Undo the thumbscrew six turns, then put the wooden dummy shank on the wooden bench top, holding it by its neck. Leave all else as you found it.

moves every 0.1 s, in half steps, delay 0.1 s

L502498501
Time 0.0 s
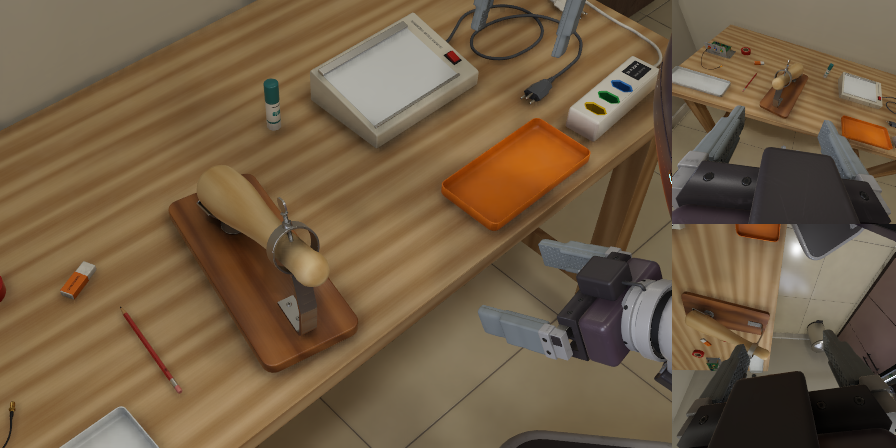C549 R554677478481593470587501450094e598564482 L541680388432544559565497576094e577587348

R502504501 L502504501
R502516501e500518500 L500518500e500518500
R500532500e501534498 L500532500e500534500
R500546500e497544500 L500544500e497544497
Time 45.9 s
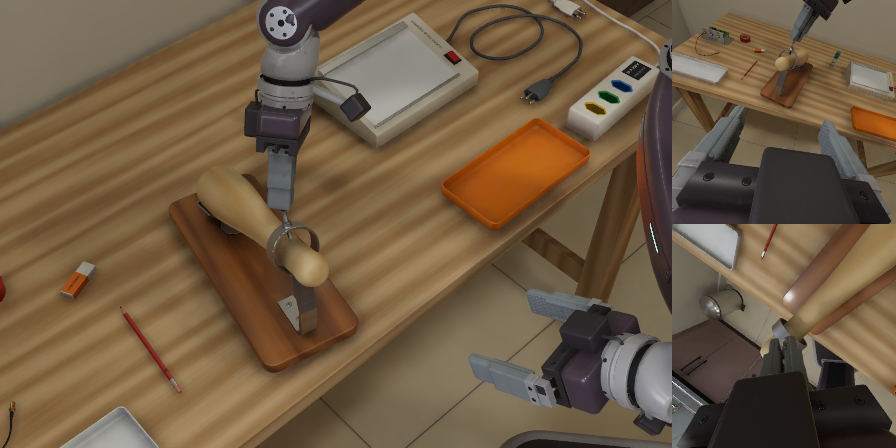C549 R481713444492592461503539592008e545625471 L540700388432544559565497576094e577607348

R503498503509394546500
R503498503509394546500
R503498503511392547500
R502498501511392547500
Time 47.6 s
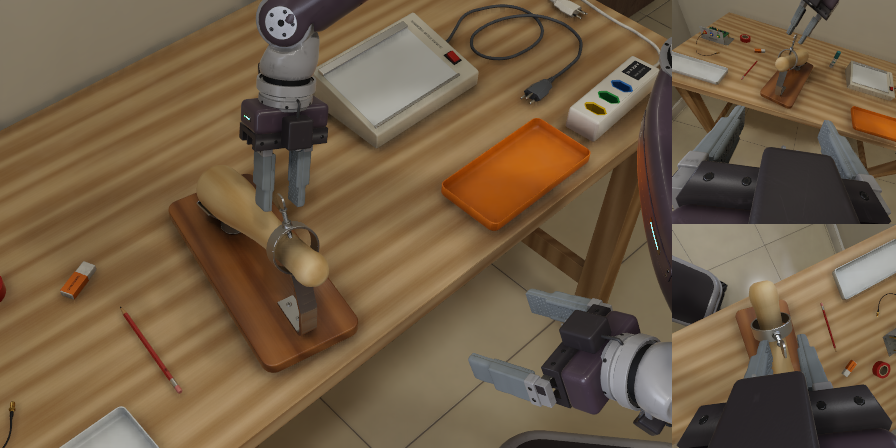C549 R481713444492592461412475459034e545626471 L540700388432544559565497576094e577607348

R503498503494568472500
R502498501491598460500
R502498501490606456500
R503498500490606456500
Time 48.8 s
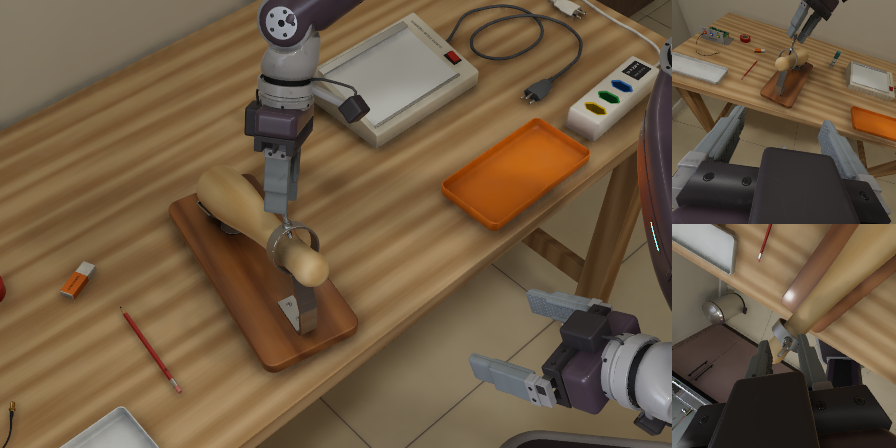C549 R481713444492592461532539586034e544624471 L540700388432544559565497576094e577607348

R503498500491608454500
R503498500492582465475
R503498503497538485500
hold
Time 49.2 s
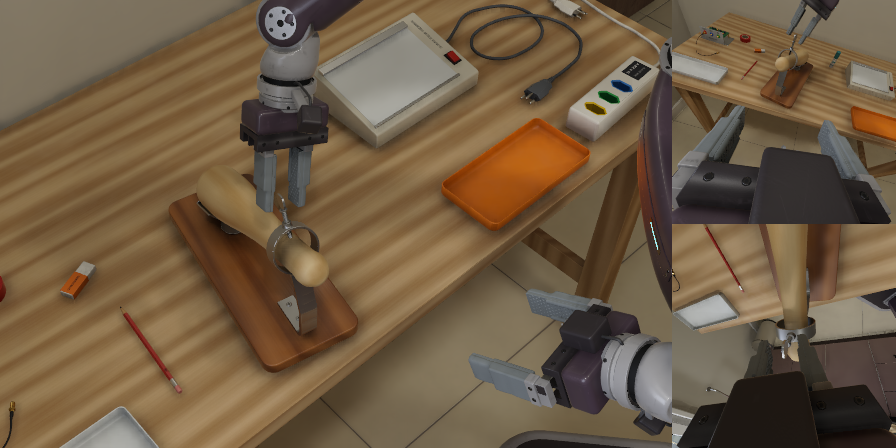C549 R481713444492592461587525542019e544624471 L540700388432544559565497576094e577607348

R502498501
R502498501501476511500
R502498501506434528500
R502498501509406540500
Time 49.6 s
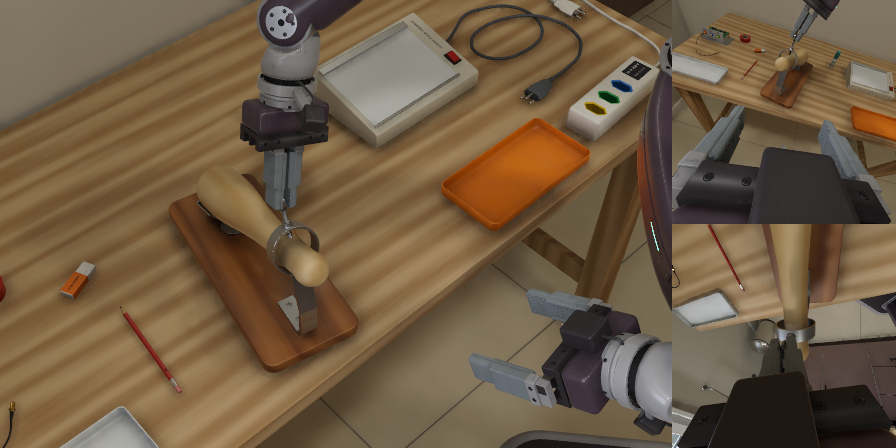C549 R481713444492592461579529553008e544624471 L540700388432544559565497576094e577607348

R503498500509398543500
R503498500509396543500
R502498501510396544500
R502498501510398544500
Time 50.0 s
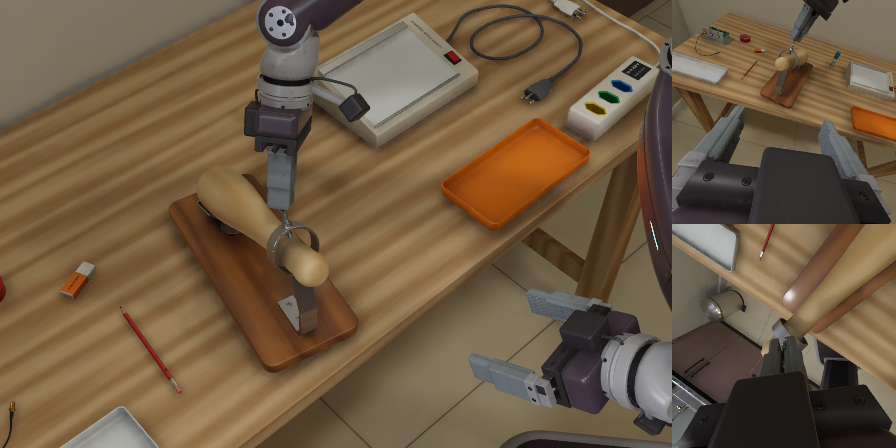C549 R481713444492592461507540592008e544624471 L540700388432544559565497576094e577607348

R503498503509398543500
R503498503509396543500
R503498503510396544500
R503498503510398544500
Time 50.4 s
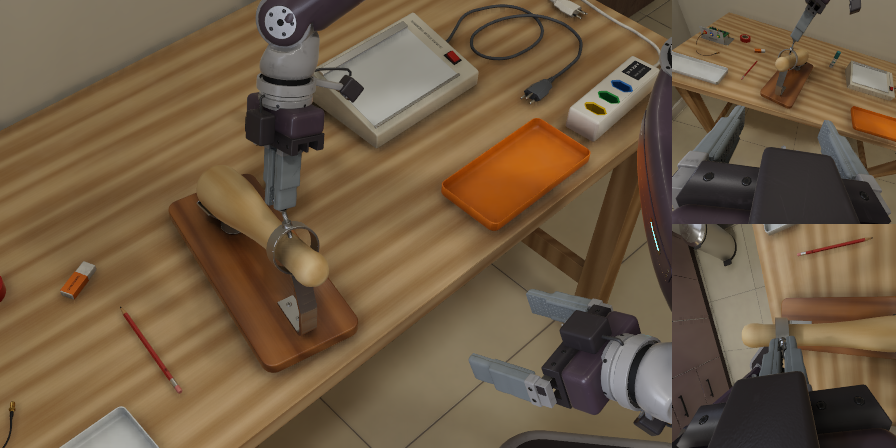C549 R481713444492592461429523566008e545625471 L540700388432544559565497576094e577607348

R502498501510398544500
R502498501510398544500
R502498501510398544500
R500498503510398544500
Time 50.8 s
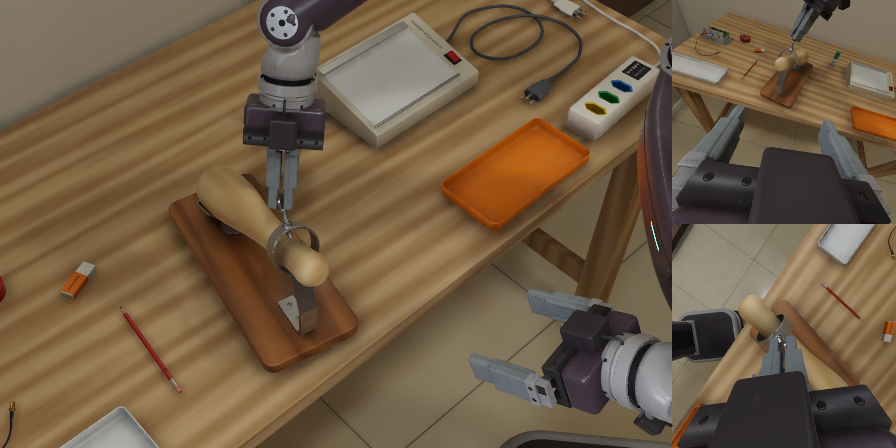C549 R481713444492592461401489495008e545626471 L540700388432544559565497576094e577607348

R500498503509396543500
R502498501506420533500
R502498501503464518500
R502498501501492506500
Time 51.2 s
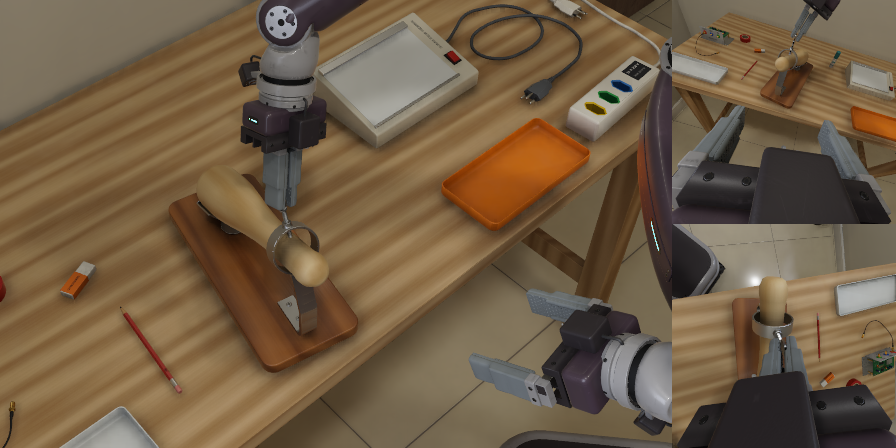C549 R481713444492592461430467437008e546627471 L540700388432544559565497576094e577607348

hold
hold
R503498500500500500526
hold
hold
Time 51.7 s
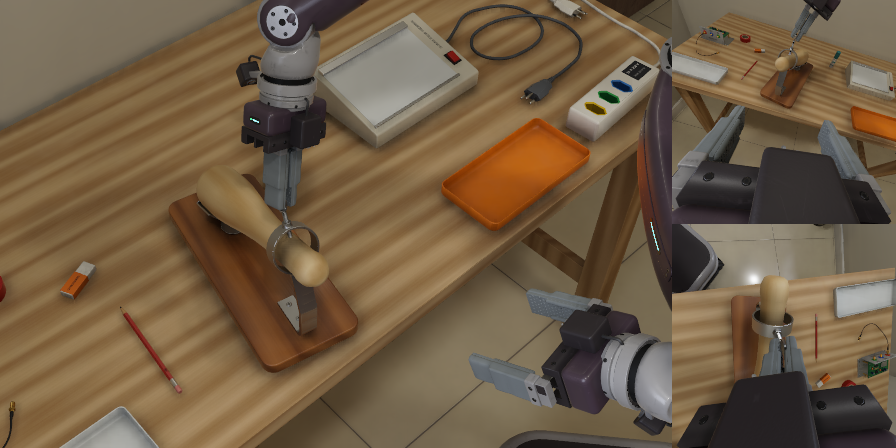C549 R481713444492592461431467436010e546627471 L540700388432544559565497576094e577607348

hold
R506488512503502500504
R510470529507506503500
R511466540518514512510
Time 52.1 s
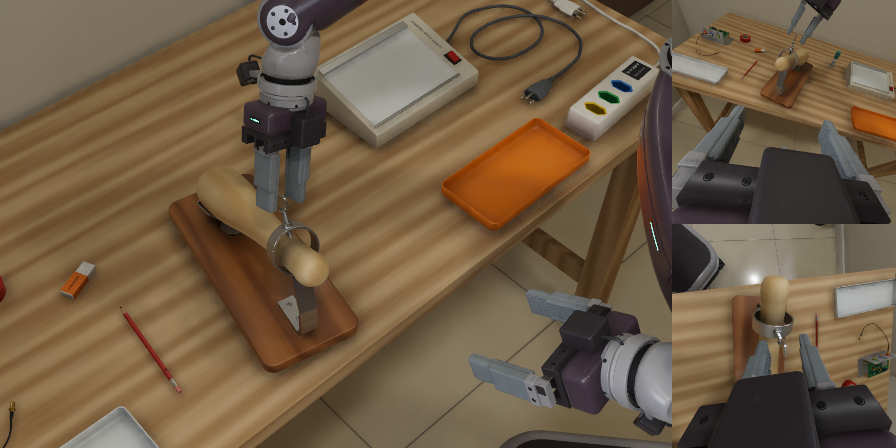C549 R481712445492592462431467436038e546626471 L540700388432544559565497576094e577607348

R514484547532526524500
R512498543535532533508
R509506533525530539500
R506512525511526540505
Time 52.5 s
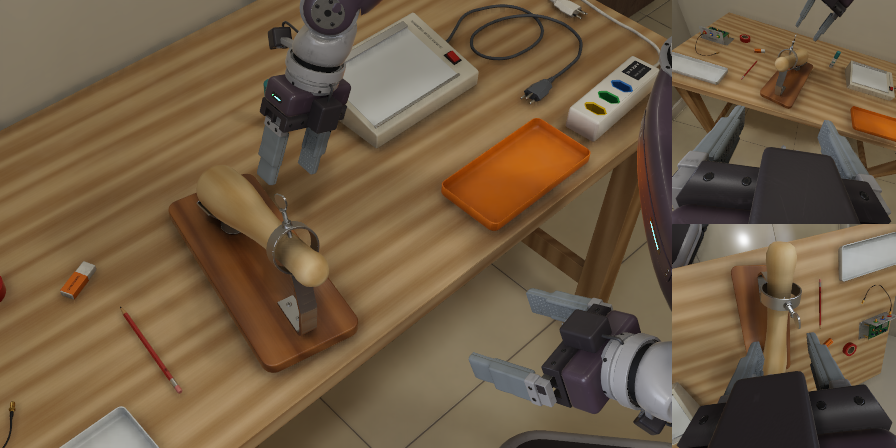C549 R483709454471594483426467442056e556614470 L541700388432544559565497576094e577607348

R505518519500522541500
R506516521494518536505
R506512515491512527500
R507512508488506518500
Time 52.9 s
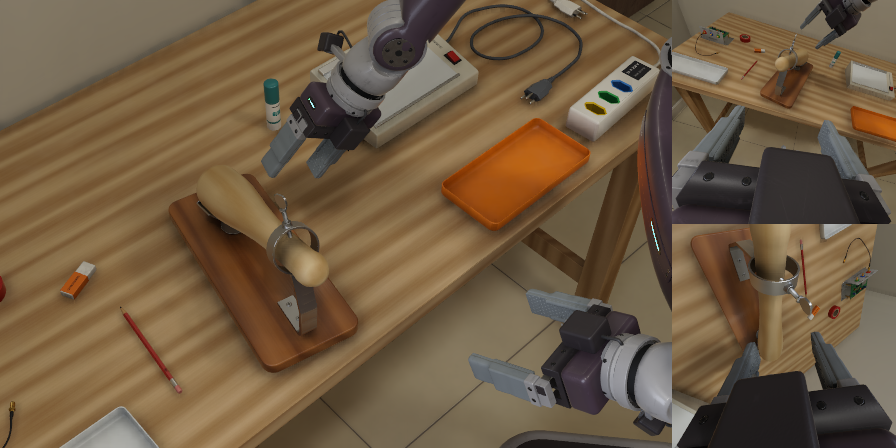C549 R484712459443582493429447454066e562613469 L540700388433544560565497576094e577607348

R505512504489504514500
R505510504489504514500
R505516507479504519500
R506528505465506528500
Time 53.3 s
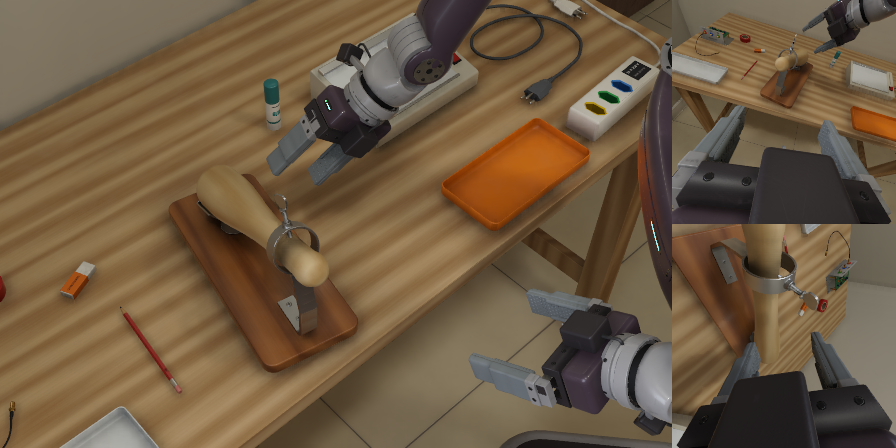C549 R485715460433574489435435462066e563616471 L540700388432544559565497576094e577607348

R508538499449502528500
R508544493436494525500
R505548484431482522500
R503550474432470520500
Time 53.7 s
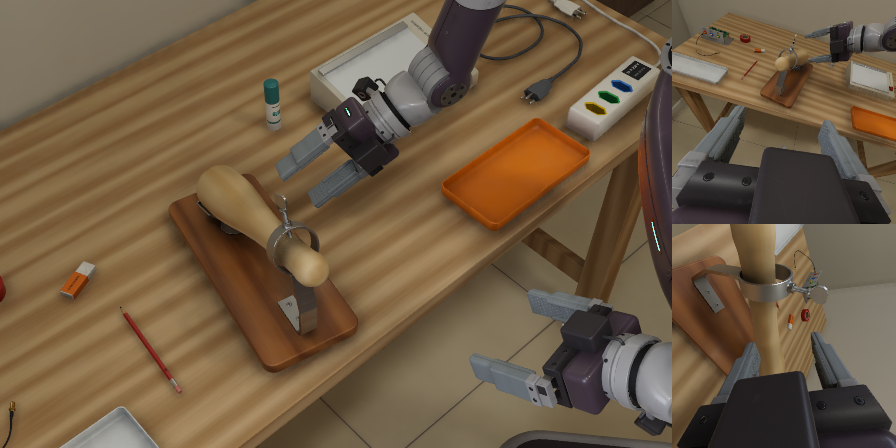C549 R485723459421551466448415491066e557629478 L541700388432544559565497576094e577607348

R501544470447472514500
R497534469472482509500e508592506 Le498500499
R493518477491492505500
R499504489
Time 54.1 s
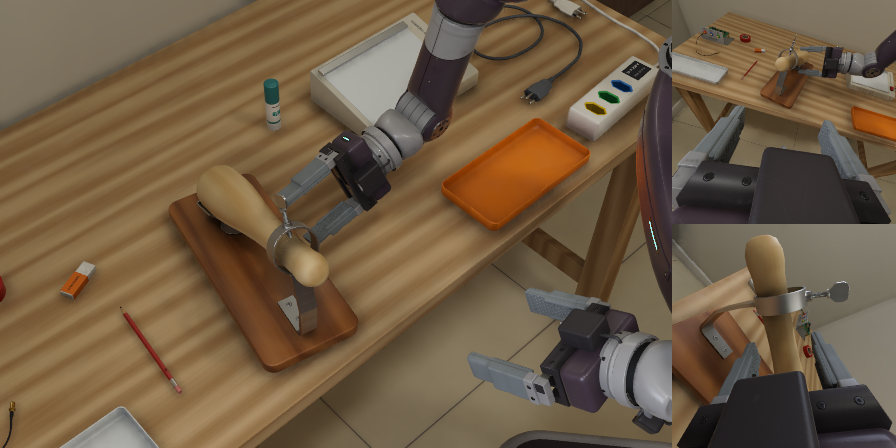C549 R484733453426525437456411516066e552653486 L540700388433544559565497576094e577607348

hold
hold
hold
R502500501
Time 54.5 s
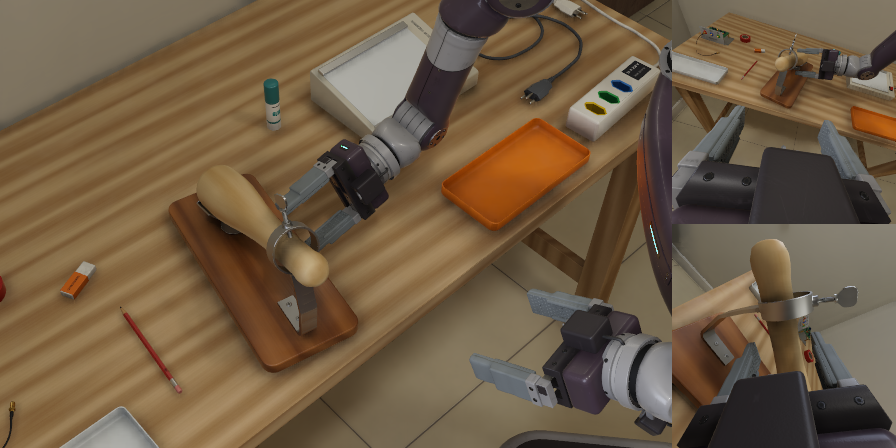C549 R484733451427524437457411516066e552656485 L541700388432544559565497576094e577607348

R500500497500500500496
R487502487498500499500
R478504477497500500497
R476504478
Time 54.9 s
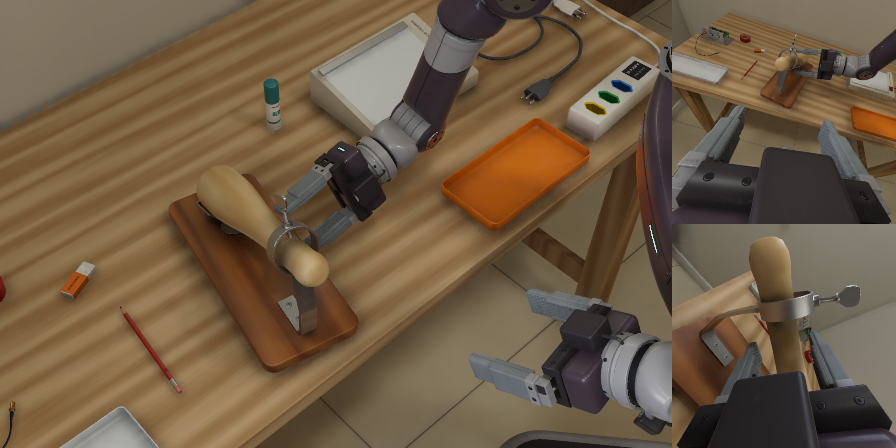C549 R483734450427524436456412516062e552656484 L541700388432544559565497576094e577607348

R483504483
R489502491
R495500496
hold
